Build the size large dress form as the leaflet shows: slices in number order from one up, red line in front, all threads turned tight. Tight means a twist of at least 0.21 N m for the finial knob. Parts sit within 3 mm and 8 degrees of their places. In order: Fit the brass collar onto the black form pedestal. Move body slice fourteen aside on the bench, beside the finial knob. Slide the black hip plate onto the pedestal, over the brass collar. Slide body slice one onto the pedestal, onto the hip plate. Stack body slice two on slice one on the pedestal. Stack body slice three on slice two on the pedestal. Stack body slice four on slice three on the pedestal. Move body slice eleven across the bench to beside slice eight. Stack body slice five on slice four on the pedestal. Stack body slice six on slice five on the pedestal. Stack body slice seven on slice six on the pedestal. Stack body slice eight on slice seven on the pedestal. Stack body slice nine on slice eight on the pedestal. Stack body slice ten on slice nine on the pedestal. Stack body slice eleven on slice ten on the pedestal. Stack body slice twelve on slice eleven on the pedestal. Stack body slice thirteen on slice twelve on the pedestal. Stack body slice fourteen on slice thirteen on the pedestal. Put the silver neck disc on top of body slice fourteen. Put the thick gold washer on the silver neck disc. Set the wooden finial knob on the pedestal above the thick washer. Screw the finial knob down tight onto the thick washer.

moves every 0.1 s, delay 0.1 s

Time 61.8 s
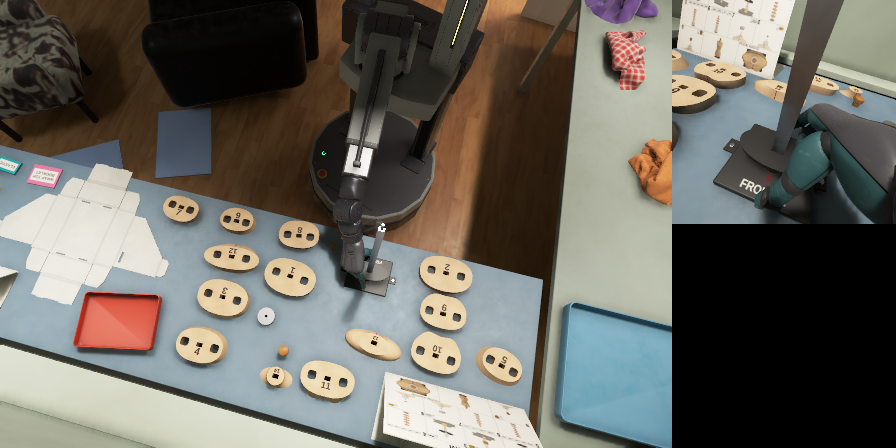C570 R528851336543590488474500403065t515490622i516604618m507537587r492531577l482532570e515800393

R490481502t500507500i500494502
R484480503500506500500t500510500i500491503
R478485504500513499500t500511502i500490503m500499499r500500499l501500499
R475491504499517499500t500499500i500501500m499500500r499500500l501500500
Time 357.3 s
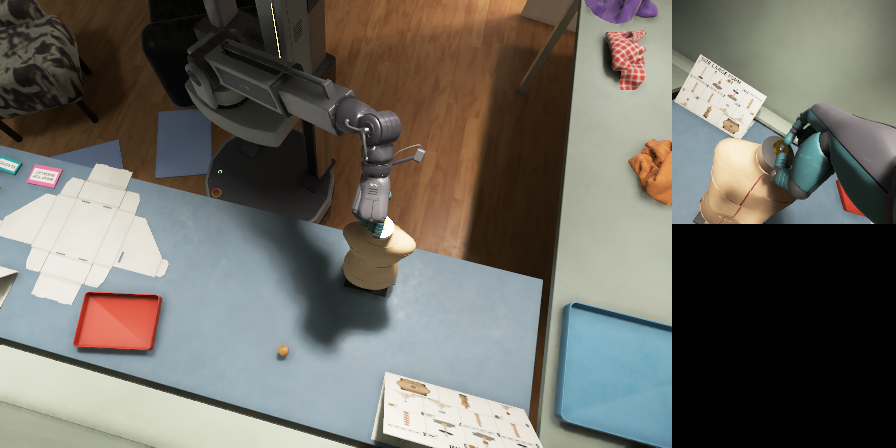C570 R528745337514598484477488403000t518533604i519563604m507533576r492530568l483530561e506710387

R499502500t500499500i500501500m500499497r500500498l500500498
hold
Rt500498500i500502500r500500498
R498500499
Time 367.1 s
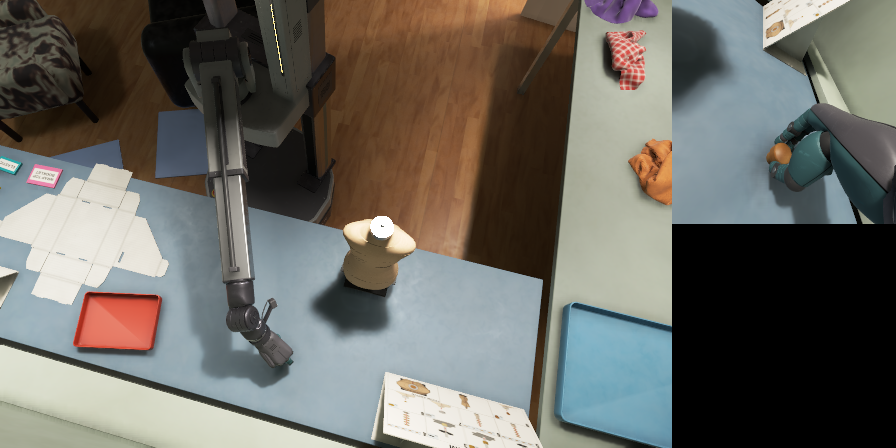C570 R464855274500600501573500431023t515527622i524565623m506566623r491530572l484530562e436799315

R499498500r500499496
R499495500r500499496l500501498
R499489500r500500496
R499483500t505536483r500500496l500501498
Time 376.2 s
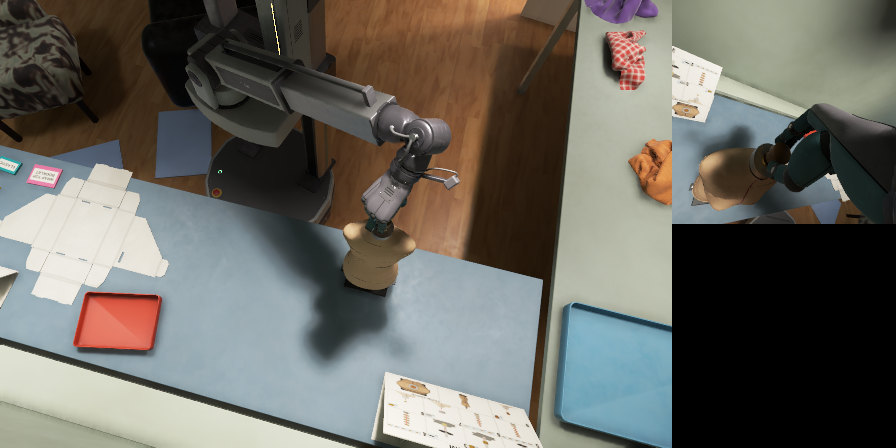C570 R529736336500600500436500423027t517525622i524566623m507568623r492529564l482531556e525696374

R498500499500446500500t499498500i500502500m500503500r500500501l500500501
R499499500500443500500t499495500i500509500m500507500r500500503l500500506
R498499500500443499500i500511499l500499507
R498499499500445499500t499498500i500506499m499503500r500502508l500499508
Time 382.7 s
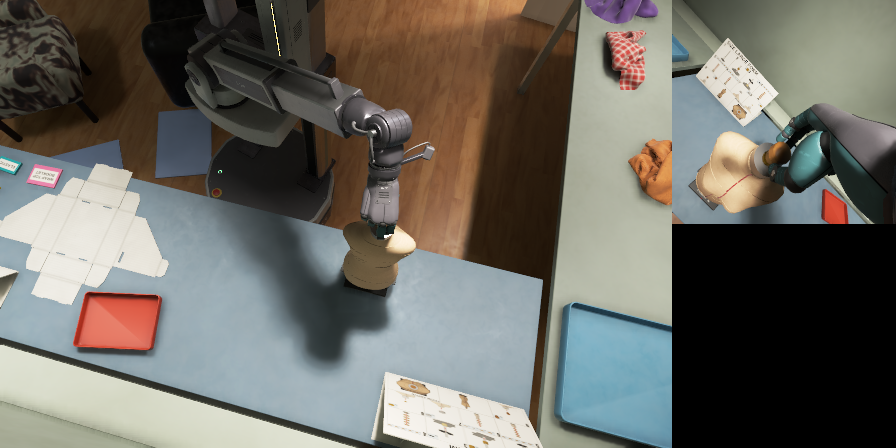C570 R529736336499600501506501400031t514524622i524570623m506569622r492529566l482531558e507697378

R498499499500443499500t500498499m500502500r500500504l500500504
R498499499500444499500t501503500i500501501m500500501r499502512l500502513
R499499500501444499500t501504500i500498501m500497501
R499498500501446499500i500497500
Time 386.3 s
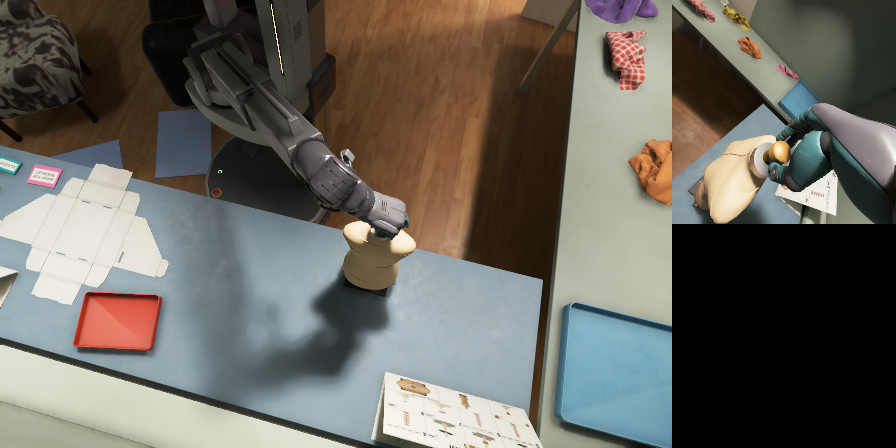C570 R529736335500600500600500491029t515526622i524570623m506568623r491532579l482532570e488697353

R499499500500532500500t503523491i499489497m499489496r500499496l502499496
R499499500500548500500t503519493m500490497r500499496l502500496
R498499500500555499500t503516495i499492498m500493498r500499496l501500496
R499499500499556499500t502514496i499493499m501494498r500499496l501499496
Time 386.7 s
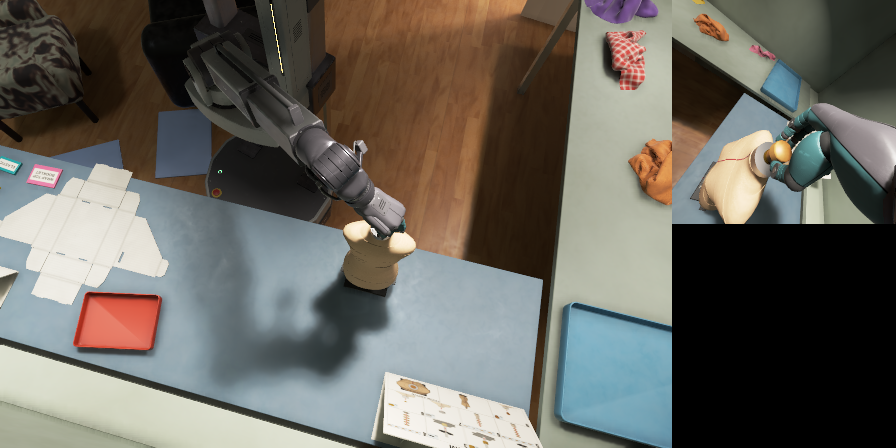C570 R529737336499600501587501451024t514528621i524568623m505566622r491530574l483531565e489698363

R499498500499555500500t502512496i499494499m500495498r500499496l500499496
R499498499499555500500t502511497m500495499r500499496l500500496
R499499499499556500500t503509498i499495499m500496499r500499496
R499498499499556500500t503508498i499497499m500497499r500499496
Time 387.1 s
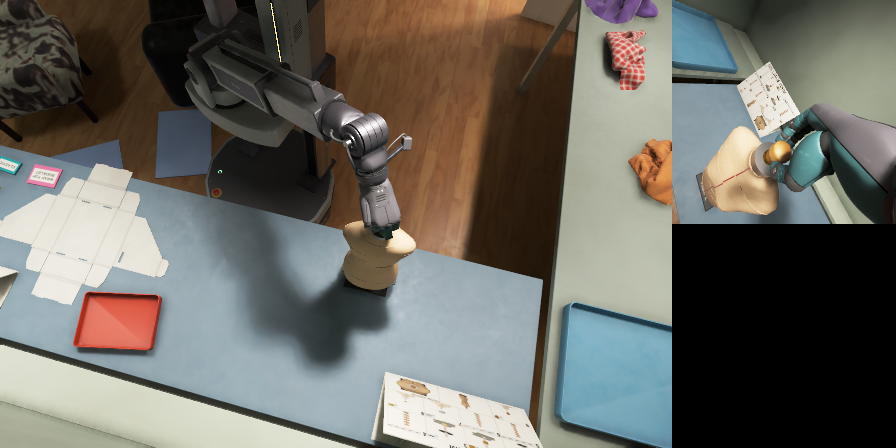C570 R529737336501600501524501403025t514527622i524568623m506567622r491529570l483530559e502698377

R499498499499556501500t503507498m500498499r500500496
R499498499500554501500i500498500m500498500l500500501
R499498499500540501500t503510498i500497500r500501498l500500502
R499498499500524501500t503515496i499494500m500495499r500501498
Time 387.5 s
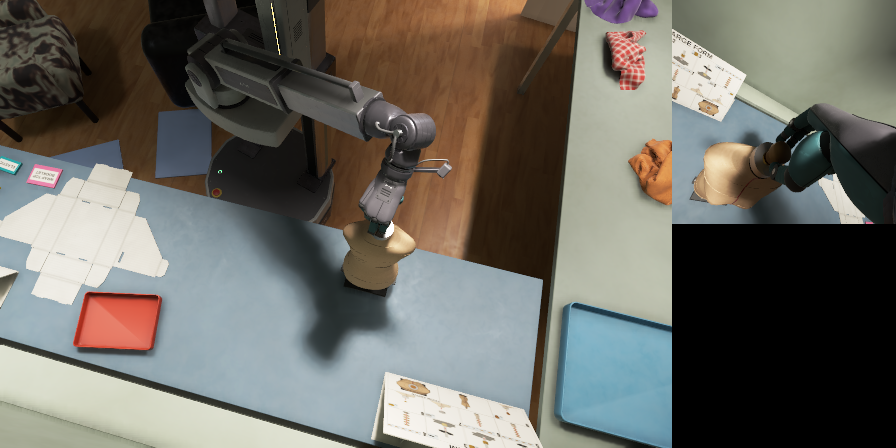C570 R529737336501600500445501416026t514526622i524568622m506567622r492529566l483531558e522697375

R498499499500512500500t503514496r500500497l501500500
Rt503510497i499496499m500496498
Rt503508498i499497499m500497499r500500497
Rt503506498i500498499m500498499r500501499l501500502
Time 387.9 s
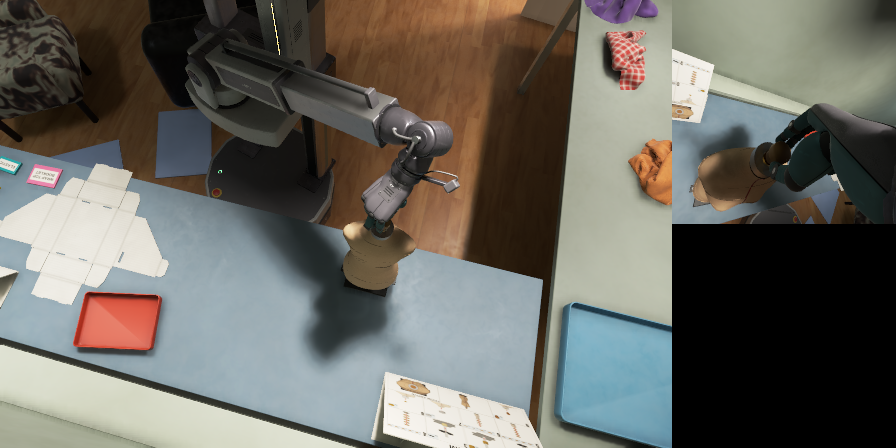C570 R529736336501600500428500430025t515527622i524568623m506566623r492529565l483531557e527696373

R498499499500499500500t502504499i500499500m500499500r500501500l500500502
R498499499500493500500t500502500i500499500r499500500l500500501
R498499499500484500500t500501500i500500501m500501500r500499499l500500499
R498499499500468500500t499500500i500501500
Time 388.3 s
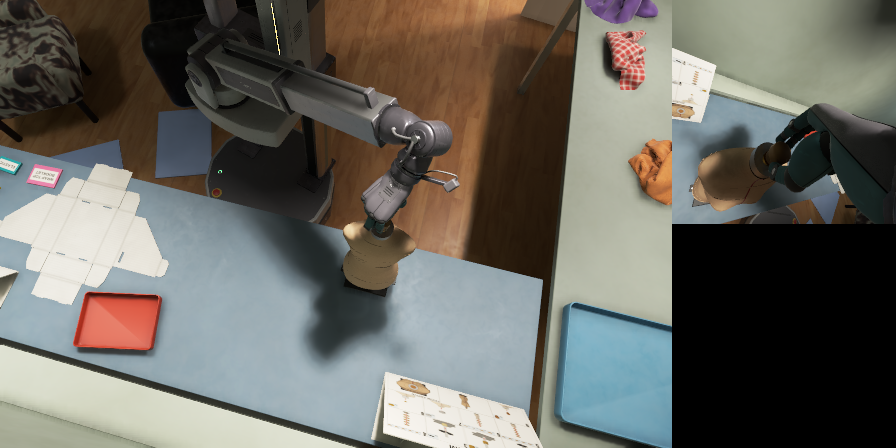C570 R529736336500600500431500427027t515526622i524568623m506567623r492529566l483531558e526696373

R498500499500453500500t499500500i500501500m500501500
R498500500500446500500t499500500i500502500m500501500
R498499500500444500500t500498500i500503500m500503500
R498499500500444500500t500496499i500505500m500505500
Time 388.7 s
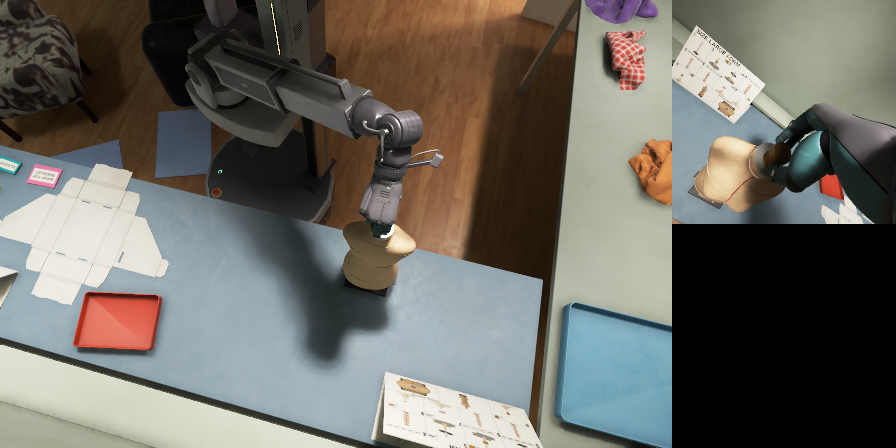C570 R529737336500600501486500401029t515524623i524569623m506568623r492528565l483531557e512697378

R498499500500445499500m500504500
R498499499500444499500t500499500r500500503l500500502
R499499499501444499500t500504500i500495499m500498500r499503513l499502514
R499499499501445499500t501506500m500495500
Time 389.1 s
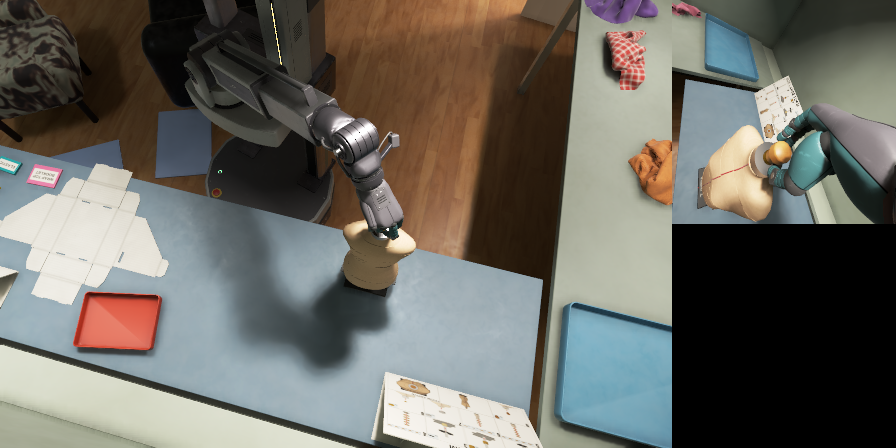C570 R529737336498600500563501423038t514521622i524574623m506572623r492528566l483531557e494698372

R499499500501447499500t500502500i500496500m500499500
R498499500501460498500t501509498i499494500m500496499r500501501l500501502
R498499499501476499500t502521493i499487498m500490497r500499496l501499497
R498500500501495499500t504533486i498481495m499484494l502499496
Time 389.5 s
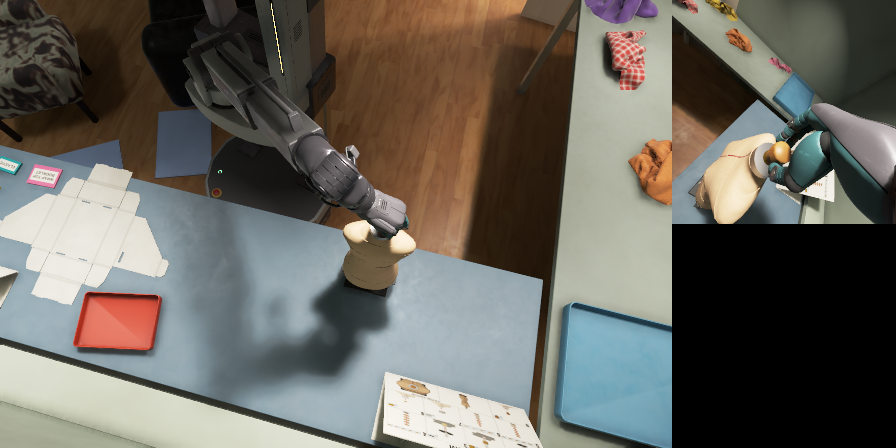C570 R529736336500600499599500484029t515525622i524569623m506569623r491531578l482532570e488697355

R499500500501512499500t502526489i498483495m499488495r500499496l502499496
R498500500501532500500t502522493i498486497m500491497r500499496l502500496
R498499500500547500500t502513496i499491498m501496498r500499496l501500496
R498499500500555500500t502510498i499493499m501497500r500499496l501499496
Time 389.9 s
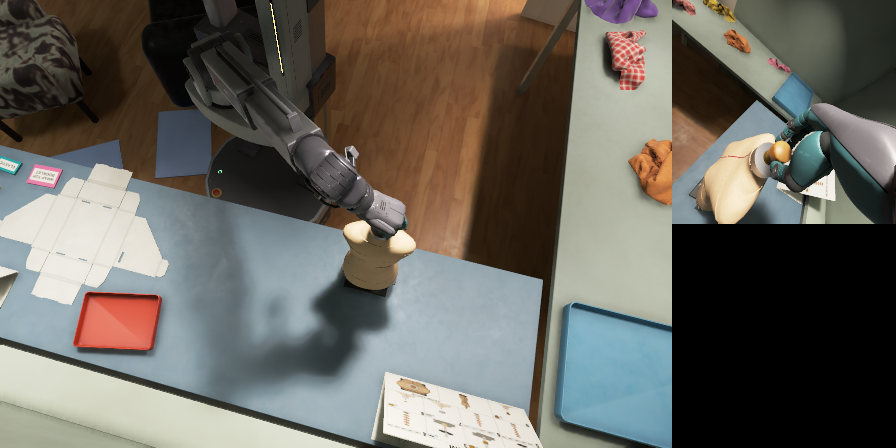C570 R529737336500600501595500470024t514528621i524567623m505566622r492530574l483531565e488697359

R498499500500555500500t502508498m500497500r500499496l500499496
R498499500499555500500t503506499i498494499m500498500r500499496l500500496
R498499500499556500500t502505499i498495499r500499496l500501498
R499499500499556500500t502504499i499496499m500499499r500500497l500501501
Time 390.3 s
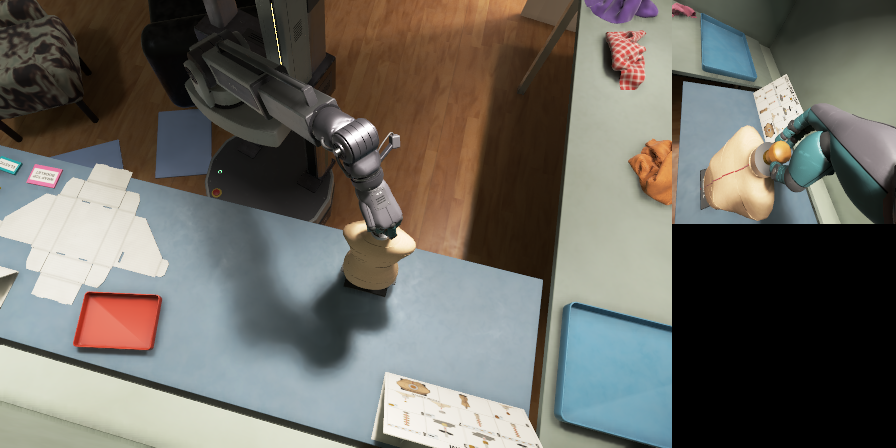C570 R529737336500600501543501410025t514527622i524567623m506567623r492529569l483530559e497698375

R499499499499557500500t501503499m500500499r500501500l500500504
R499499500499556501500t502503499m500501500r500501502l500500505
R499499500500554501500t502502500i499498500l500500502
R499499500500540501500t501501500i500499500r500500499l500500499
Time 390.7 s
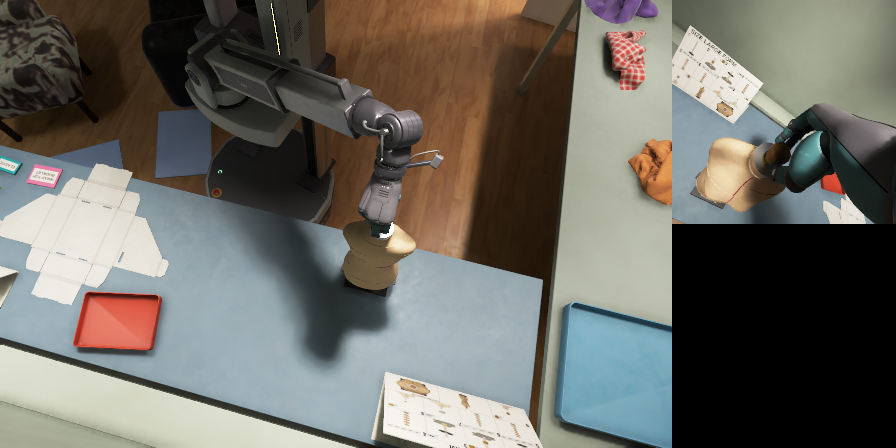C570 R529737336501600500463501407027t514526622i524567623m506567622r492529569l483531561e517697377

R499499499500524501500t500501500i500501500r500499498
R498499499500505501500t499500500r500499498l500500498
R498499500501488501500i500502500m500501500
R498500500501468500500t500499500i500502500
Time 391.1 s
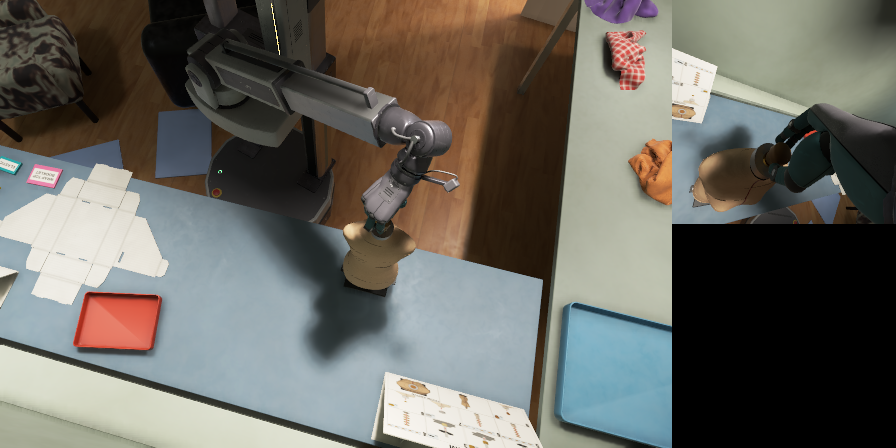C570 R529736336500600499431500427029t514525622i524568623m506568623r492529568l482531560e527696373

R498500499501453500500t500497500i500503500m500503500
R497499499500446500500t500496500i500504500m500504500
R498499500500444499500i500503500m500503500
R499500500500444499500t501499500i500502500m500502500r500500503l500500502
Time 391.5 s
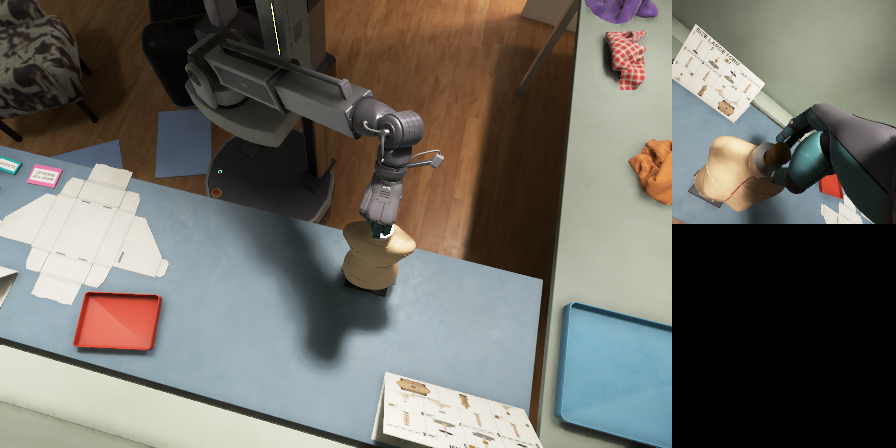C570 R529737336499600501486501401034t514522622i524571623m506571623r492529568l482531559e512697378

R499499499500444499500l500501508
R498499499500444499500t501501500l500501506
R498499499500443499500t500503500i500497500m500498500r499503508l500501509
R498499499500443499500t500506500i500495500m500495500
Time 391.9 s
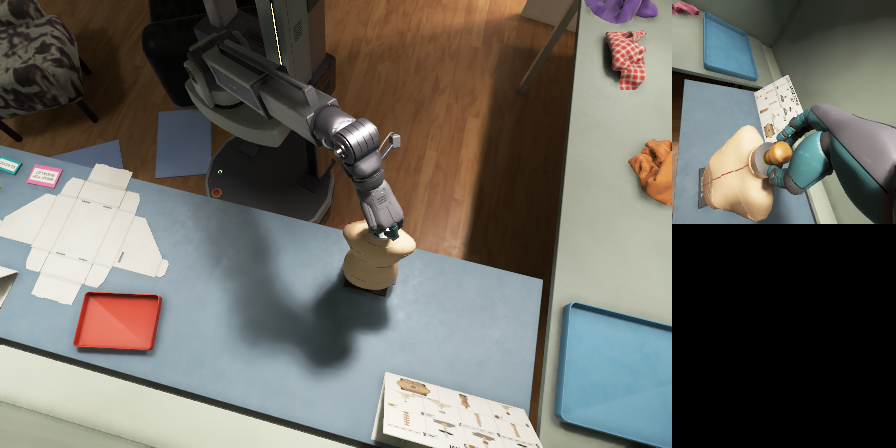C570 R529737336498600501562501422037t515521622i524573623m506573623r492529571l482531564e494698372

R499498499501446498500t501510498i499494499m500496499r499502504l500501504
R499498499501461498500t500501500i500498500m500499500r500501501l500501502
R498499499501477499500t500502499i500498500m500499500
R498500500501495500500t500512497i499493499m500495499r500499497l501500499
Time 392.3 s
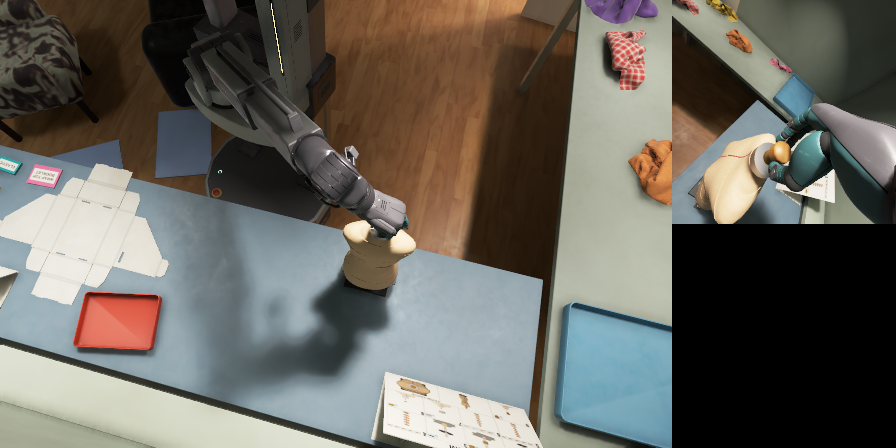C570 R529736335500600499599500484028t516526622i524569623m506569622r491531578l482532570e488697355

R499500500501512500500t501522492i498488497m499489496r500499496l501499496
R498499500501532500500t501518494i499490498m499492497l502499496
R498499499500547499500t503516495i499492498m500493498r500499496l502499496
R498499500499554499500i499491498r500499496l502500496
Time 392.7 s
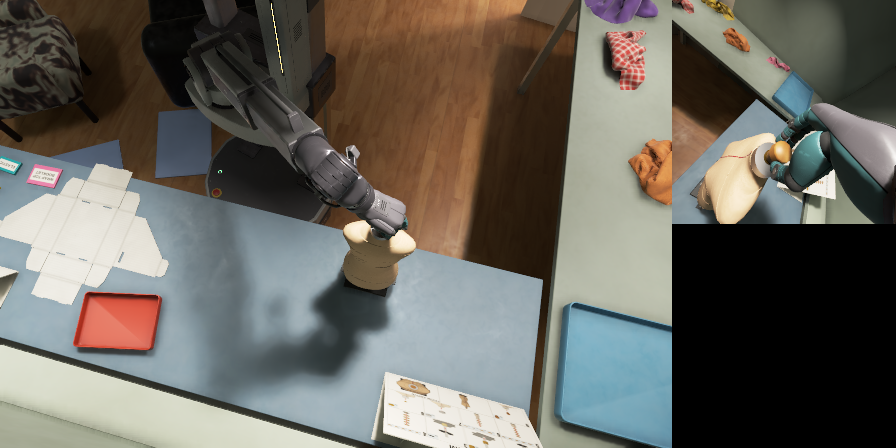C570 R529737336499600501595501469024t514528621i524567623m506567622r491531575l482532567e488697359

R498499500499555500500r500499496l501499496
R499499499499556500500r500499496l501499496
R499499499499555500500t503513496i498492498m499494498r500499496l500499496
R498498500499555500500t503512497i498493499m499496499r500499496
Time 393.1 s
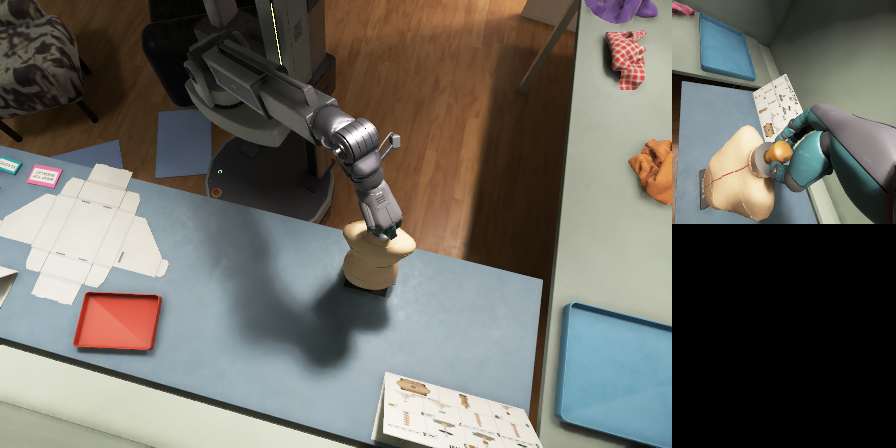C570 R529737336500600501543501410025t514528621i525567623m507567622r492529571l484531562e498698375

R499498499499557500500t502511497i498494499r500499496l500500498
R499498499499556500500t502510497m500497499r500500496l500501498
R499498499500554501500t502509498i499495499m501498499r500500496
R498498499500540501500t502507498i500496499m501499499
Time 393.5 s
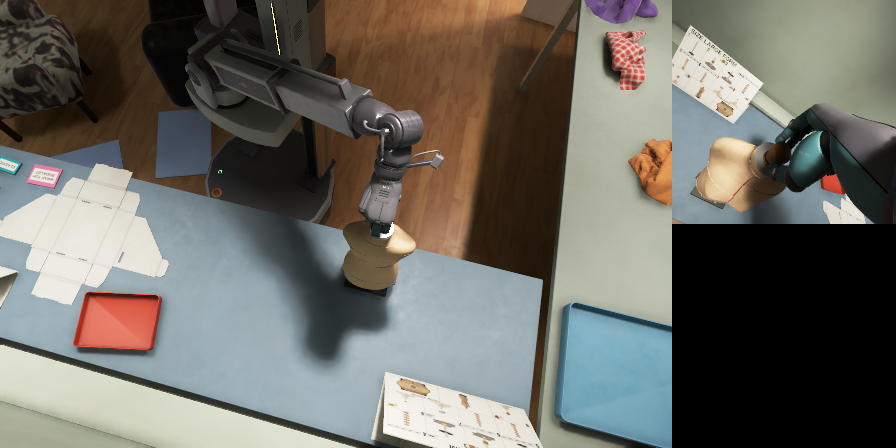C570 R529737336501600500463500407025t514527622i524567623m506566622r492528567l483530558e517697378

R498498499500525501500t502506499i500497500r500501498l501500502
R498499499500512501500t503506499i500498500m500499500r500501500l501500503
Rt503509498i499497500
Rt504508498
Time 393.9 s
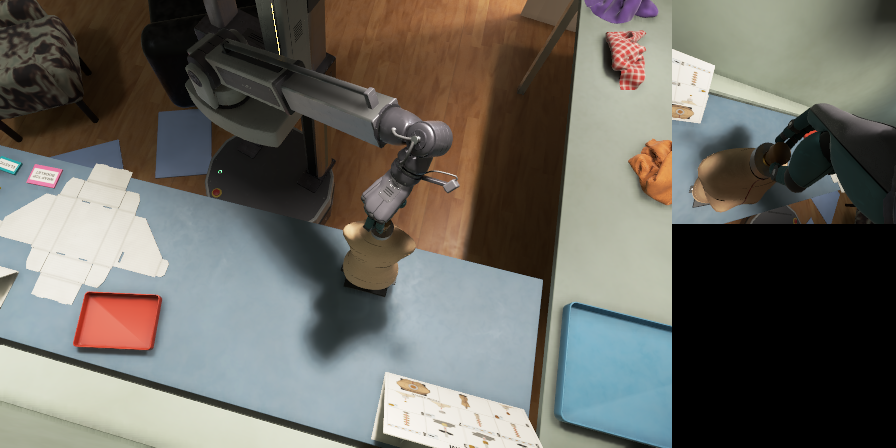C570 R529737336500600499428500430026t514526622i524567623m507567622r492529566l483531558e527697373

Rt503506499i499498500m499500500l500500503
R498499499501499500500t502504499i500499499m499500500r499500500l500500502
R498499499501493500500t500501500i500499500m501500500r499500500l500500501
R498500499500484500500t499500500i501500500m501500500r500500499l500500499
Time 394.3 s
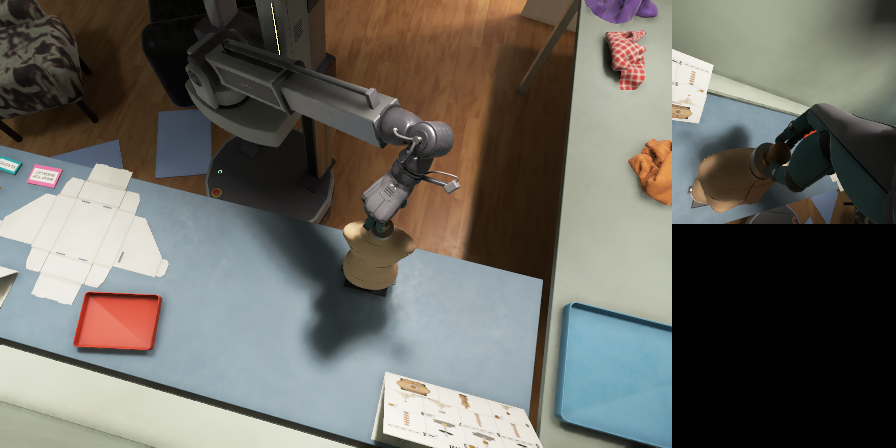C570 R529737336500600500428500430027t514526622i524567623m506567622r492529567l483531559e528697372

R498500499500468499500t499500500i500501500m501501500
R498500500501453500500t499500500
R498499500500446500500t500499500i500502500m500502500l501500500
R498499500500444499500t500497499i500504500m500504500
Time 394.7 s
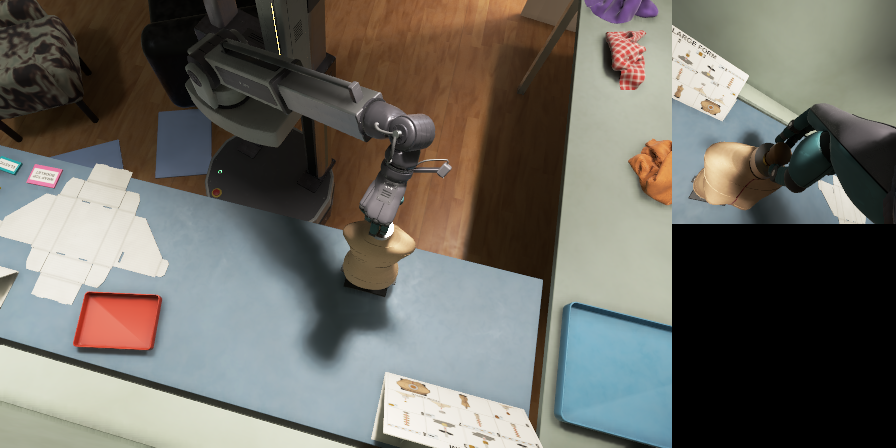C570 R529737336500600501466501406029t514524623i524568623m507568623r492529567l483531558e517697377

R498500500500443499500t500496500i500504500
R498499500500443499500t500498500i500505500r500500503l500500502
R498499499500444499500t501500500i500503500m500502500l499501505
R499499499500444499500t501504500i500495500m500499501r499502511l499502512
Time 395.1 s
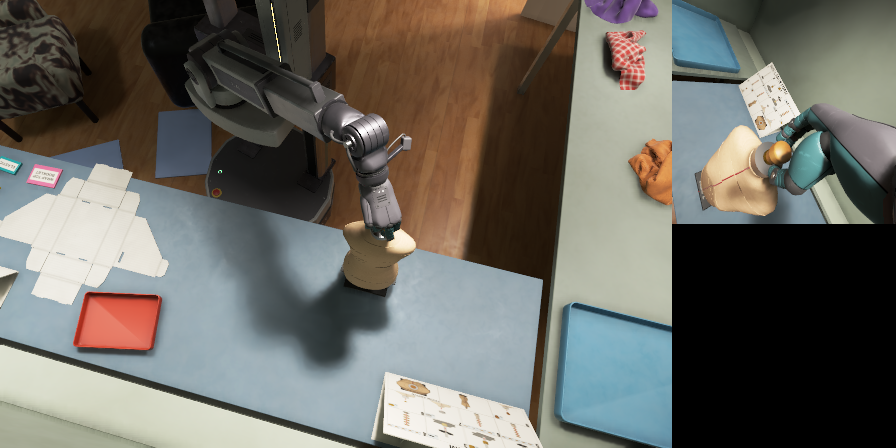C570 R529737336499600501546501411036t514521622i524572623m507572623r492529567l483531559e498698375

R499499499501444499500i500496500r499502509
R499499500501447499500t501511498i499493499m499495499r499501505l500501506
R498499499501459498500t500502500i500498500m500498500r500501502l500500503
R498499499501476499500t500503499i499496499m500497499
